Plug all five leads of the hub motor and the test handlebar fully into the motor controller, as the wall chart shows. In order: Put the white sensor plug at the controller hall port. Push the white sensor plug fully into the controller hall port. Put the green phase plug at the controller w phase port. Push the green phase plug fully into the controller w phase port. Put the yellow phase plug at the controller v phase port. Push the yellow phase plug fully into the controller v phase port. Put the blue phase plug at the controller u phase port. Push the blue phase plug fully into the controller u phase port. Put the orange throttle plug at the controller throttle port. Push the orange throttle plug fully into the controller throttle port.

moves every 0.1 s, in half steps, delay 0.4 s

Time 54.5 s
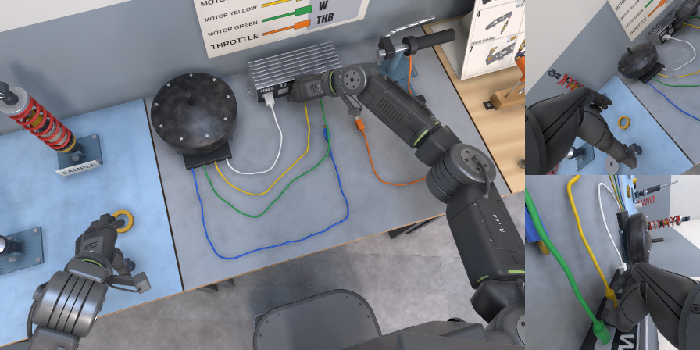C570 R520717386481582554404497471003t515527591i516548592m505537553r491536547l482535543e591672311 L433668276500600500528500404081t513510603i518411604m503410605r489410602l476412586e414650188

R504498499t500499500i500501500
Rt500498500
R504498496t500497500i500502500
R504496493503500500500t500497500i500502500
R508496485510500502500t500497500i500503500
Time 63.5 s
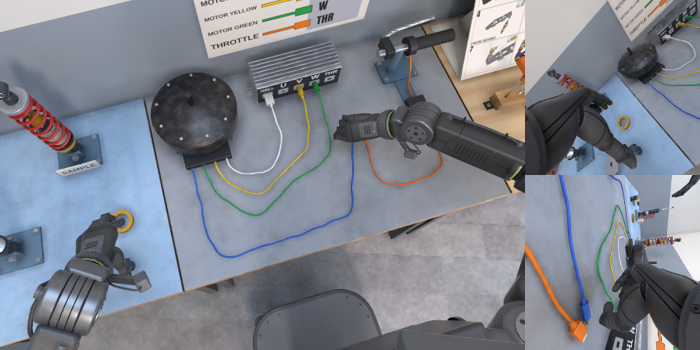C570 R548713357482580558404500471011t515523591i514556591m505537562r492534555l482533550e636665297 L433668277500600500528500404081t513510603i518411604m503410605r489410602l476412586e414650188

R512510492500526500500
R510514493500528500500
R509516495500528500500
R507518496500528500500
R507518496500526500500
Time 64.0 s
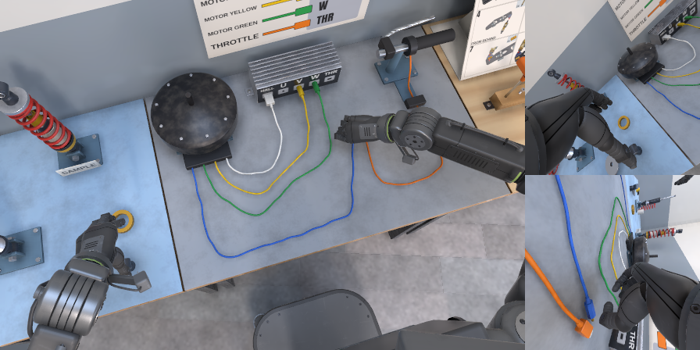C570 R550714357490580559401500484011t515523591i514556591m505537562r492534555l482533550e637665296 L433668277500600500528500404081t513510603i518411604m503410605r489410602l476412586e414650188

R507526493
R509532495
R507528499501502499500
R505520506
R502508514
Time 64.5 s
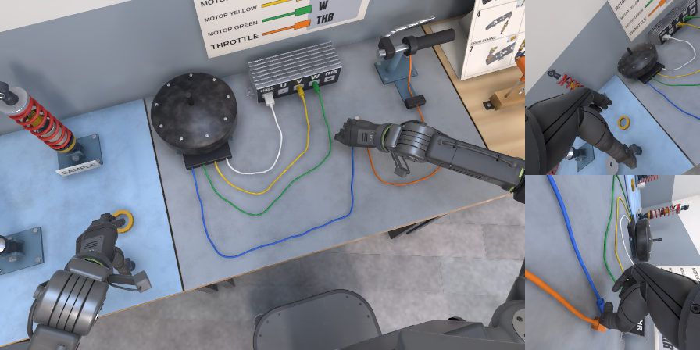C570 R552719356502580560400500503011t515523591i514556591m505537562r492534555l482533550e637669294 L433668277500600500528500404081t513510603i518411604m503410605r489410602l476412586e414650188

R501502518
R502500523
R502498523
R502498517t500501500
hold
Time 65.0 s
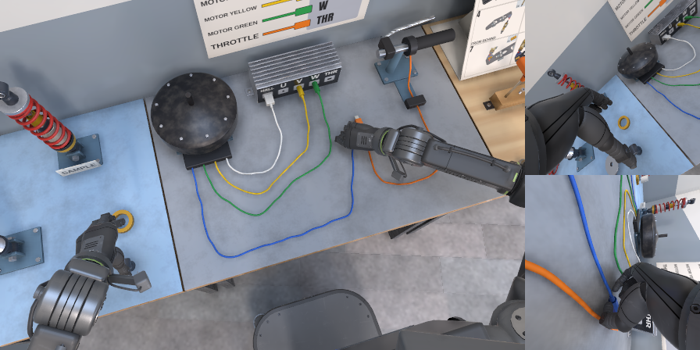C570 R553723358503580560400501504011t515522591i514556591m505537562r492534555l482533550e636671294 L433668277500600500528500404081t513510603i518411604m503410605r489410602l476412586e414650188

hold
hold
R500500497t500502500i500498500
R500502497t500504500i501495500
Rt500504500
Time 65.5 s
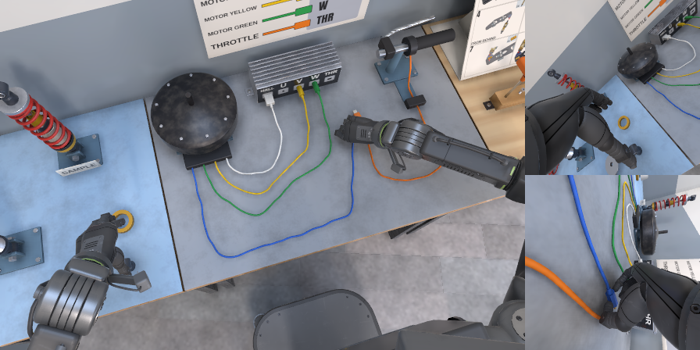C570 R553723361503580560400501504011t515523591i514556591m505537562r492534555l482533550e635671295 L433668277500600500528500404081t513510603i518411604m503410605r489410602l476412586e414650188

Rt500503500i500495500
Rt500502500i500495500
Rt500500499i500497500
Rt500501499i500498499
Rt501505497i501495497m500500498r500500498l500500498
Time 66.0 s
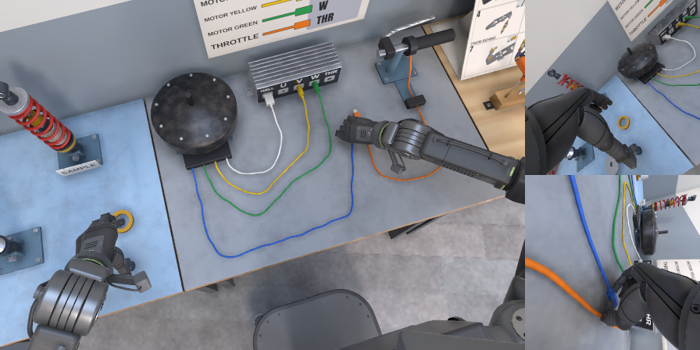C570 R553723361503580560400501504005t514527591i515551591m505536562r492534555l482533550e635671295 L433668277500600500528500404081t513510603i518411604m503410605r489410602l476412586e414650188

Rt501507497i501493496m500500497l501500498
Rt501505498i501494498r500500497
Rt501503499i501496499m500500497l501501498
Rt501502499i501497499r499500498l500500498
Rt501504499i501496499m500500497r499500498l500500498
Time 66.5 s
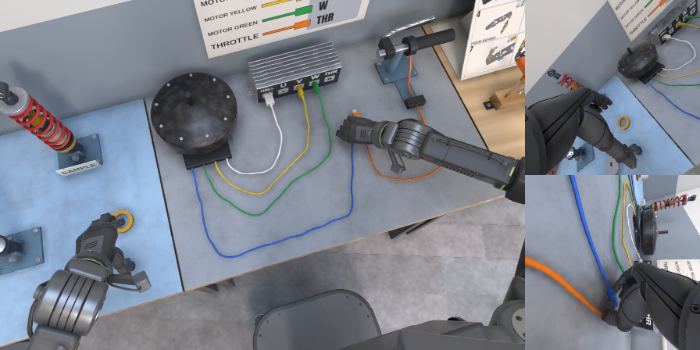C570 R553723361503580560400501504003t514527590i515549591m505536560r492534553l482533548e635671295 L433668277500600500528500404081t513510603i518411604m503410605r489410602l476412586e414650188

Rt500505498i500495498r500500498l500500498
R501492499i500494498m500500497r500500498
R501482499t501506497i501494497r500501498l500501498
R501460501499496501500t501504499i501495498
R500444506499490501500i501496498m500501500r500501499
R483440529500484503500r500501500l500500501
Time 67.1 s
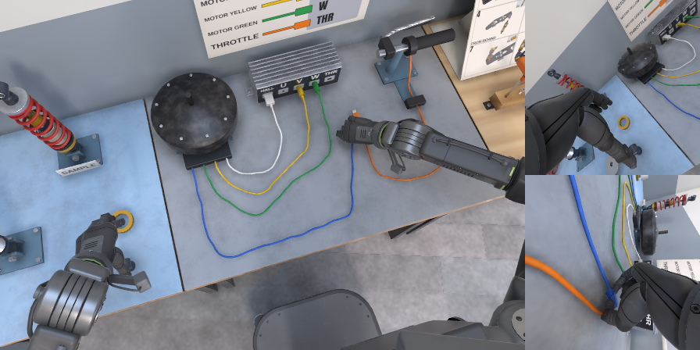C570 R553723361503580560400501504003t514527590i515549592m505537556r492534550l482533545e635671295 L433668277500600500528500404081t513510603i518411604m503410605r489410602l476412586e414650188

R463448557500480503500t500504499m500500501
R443466580499480501500r500500501
R429480585499478501500t500504498
R414492569499478501500t501505498i501495498e392508551
R401496546500478503500t501506497m500501499r500501499l500501499e388510544
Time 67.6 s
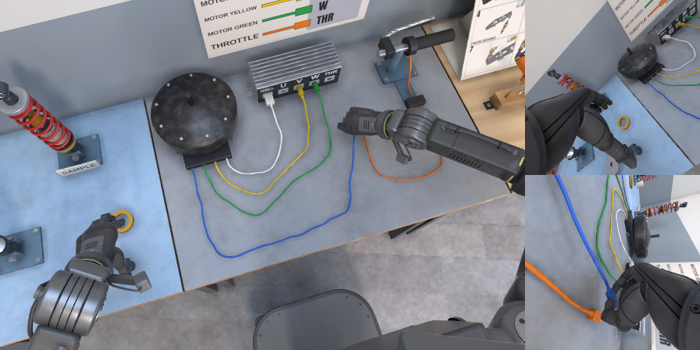C570 R550713365497580560400500496004t515527591i516549592m505537555r492535549l482534544e633666299 L434668276500600500528500404081t513510603i518411604m503410605r489410602l476412586e414650188

R392498519500478503500i501494497m500501498r500501498e394510533
R388498498501480501500t501507497i501493496l500501498e401508526
R393504485501484501500e412508517
R407510483500490500500m500500499
R435522489
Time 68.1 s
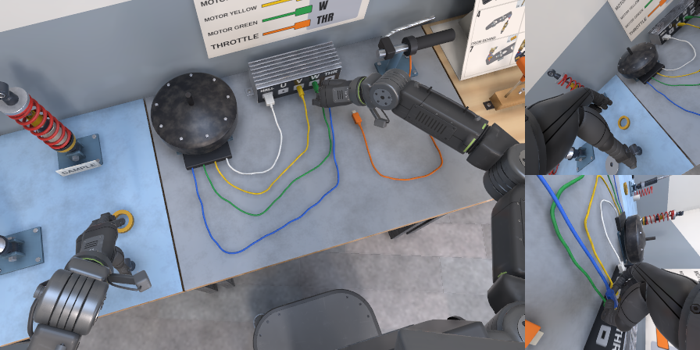C570 R530711379486581557402498479004t515527590i516549592m505538554r492536548l482535544e611667309 L433668277500600500528500404081t513510603i518411604m503410605r489410602l476412586e414650188

R460532499
R480530508t501506498i501494497
R491520514501500501500t500504499i500496498
R497510511t500503499m500500501l501500501
Rm500500502r500500501l501499502
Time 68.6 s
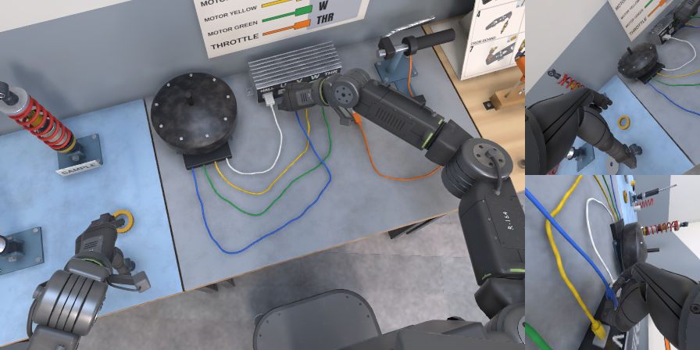C570 R512714378482582555404498472004t515527590i516549592m505538553r492536547l481535543e595669312 L433668277500600500528500404081t513510603i518411604m503410605r489410602l476412586e414650188

Rr500499502
Ri501497498m500499502
hold
hold
R500498503
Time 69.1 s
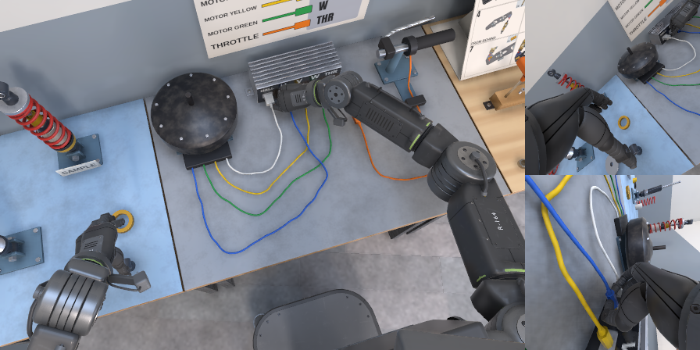C570 R510717380481581555404498471004t514527591i515549592m505538554r492535549l482534544e591671311 L433668277500600500528500404081t513510603i518411604m503410605r489410602l476412586e414650188

R498498507
R497498508
R498498507
R500498506
R501498504
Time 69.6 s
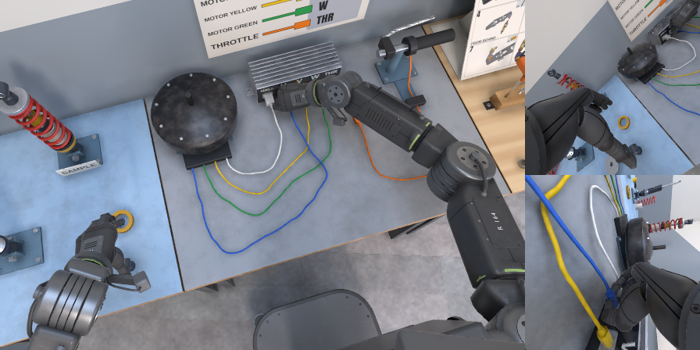C570 R510717380482581555404498471004t514527591i516549592m505537556r492535549l482534545e590671311 L433668277500600500528500404081t513510603i518411604m503410605r489410602l476412586e414650188

R501498504500502500500
Rt501505498i500496499
hold
Rt501506497i500495498m500501499r500501499l500500499
Rt501507497m500501498l500501499
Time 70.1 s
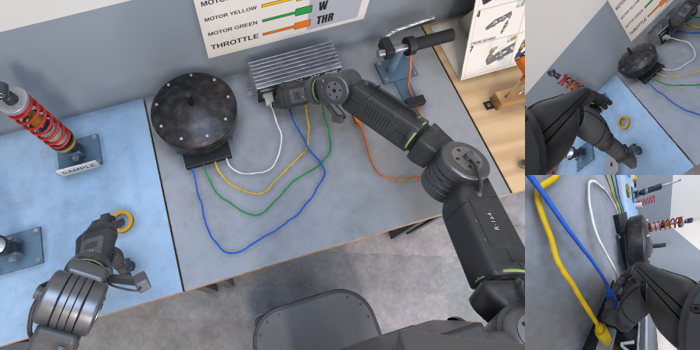C570 R510717382482581555404498472004t515527591i516548591m505537556r492535549l482534545e587671311 L433668277500600500528500404081t513510603i518411604m503410605r489410602l476412586e414650188

Rt501508497i501494497r500501498
Rt501512494i502490494
R501500504t502519489i504484489r499500500
R501500507t503523485i505480485
Rr500500499
R500500508t503524485m500500499l500500499
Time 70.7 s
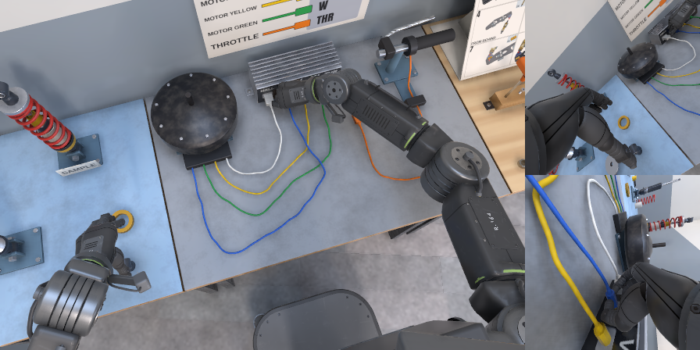C570 R510717382482581555404498472004t515527591i515548592m505538554r492536548l482535544e587671311 L433668277500600500528500404081t513510603i518411604m503410605r489410602l476412586e414650188

R500500508
R498500510
R500502508
hold
hold
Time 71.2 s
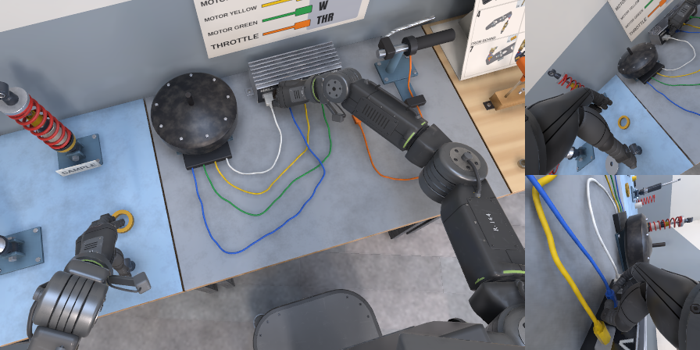C570 R510717383481581555404497471003t515527591i515548592m505538553r492536547l482535543e586671311 L433668276500600500528500404081t513510603i518411604m503410605r489410602l476412586e414650188

R503500503t502521487i504482487
Rt501509496i502491496
R503500500t500499500i500500501
R503500497i499501500
R504500496t500498500i499502500
R504498493t500497500i499503500
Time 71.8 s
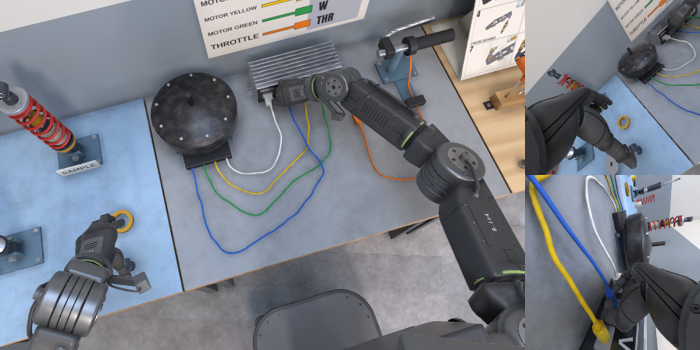C570 R509717383481581555404497472003t515527591i516548592m505538553r492536547l482535543e585671311 L433668276500600500528500404081t513510603i518411604m503410605r489410602l476412586e414650188

R508498485508500500500t500496500i499504500
R511498473518498502500
R512500466525498504500t501496500i500504500
R512502466525498504500t500502500i500498500m500499510r500498509l501498507e558504495
R507500475517498503500t499505500i500496500e535500497
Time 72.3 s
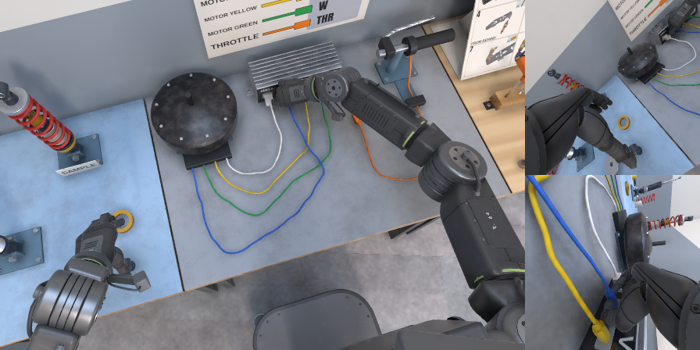C570 R510717383482581556404498472006t515525591i515550592m505538553r492536547l482535543e588671311 L433668277500600500528500404081t513510603i518411604m503410605r489410602l476412586e414650188

R503500489t499505500e516496499
R500498500t500504500e497502500
R498498507e489504500
R497498511t500502500e483504499
R497500514t500498499i500499499e479504501
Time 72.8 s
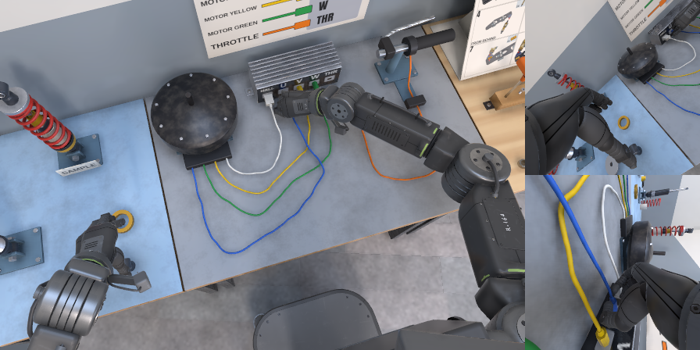C570 R511717378480571567404501471005t514526591i515551592m505536561r492534555l482533549e599671311 L433668277500600500528500404081t513510603i518411604m503410605r489410602l476412586e414650188

R498500515t500502498i501496498m500500499r500500499e479504501
R498500518501500501500t500505497i501493496m500500497r500500497l500500498e479502501
R496498520t499509497i502489495e476502501
R498500521i502490495m500500497l500500498
R499500520m500500497r500500498l500500498
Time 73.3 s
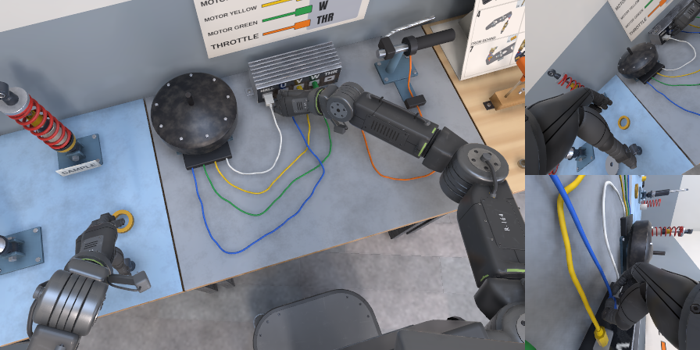C570 R511717380480571567404500471002t516528590i515549592m505537562r492534556l482533550e596672311 L433668277500600500528500404081t513510603i518411604m503410605r489410602l476412586e414650188

Rt496505499i502492496r500500498
Rt495504500m500500497r500500498l501500498
Rt494503500i500493497r500500498
Rt494502501i499494497m500500498r500500498l500501498
Rt494501501m500500498r500500498
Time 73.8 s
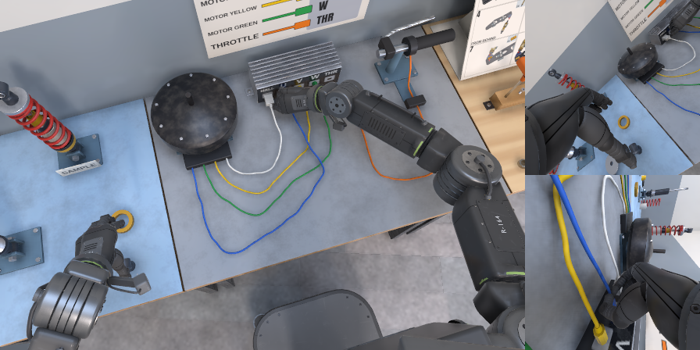C570 R510717381479571567405500470000t521532587i516547591m505537558r492534552l482533547e593672311 L433668276500600500528500404081t513510603i518411604m503410605r489410602l476412586e414650188

R500500514i501495498r500501498
R501500516t494500502m500501498l500501499
R499500517
Rr499501499l500501499
R501500513
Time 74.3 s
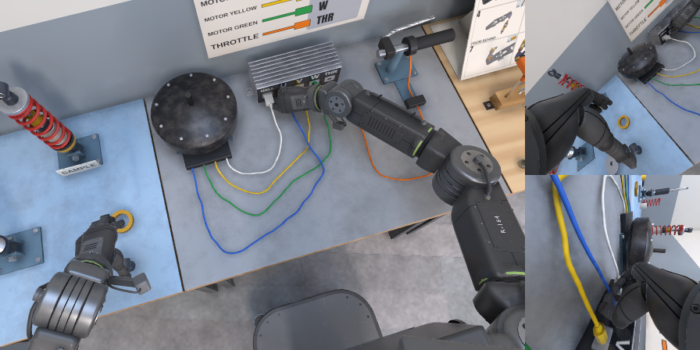C570 R510717382479571567404500470000t521532587i516547591m505537554r492534549l482534544e593672311 L433668276500600500528500404081t513510603i518411604m503410605r489410602l476412586e414650188

Rm500500501
Ri500496498l500499501
Rt493499502r500500501
Rm500500501
R502500511
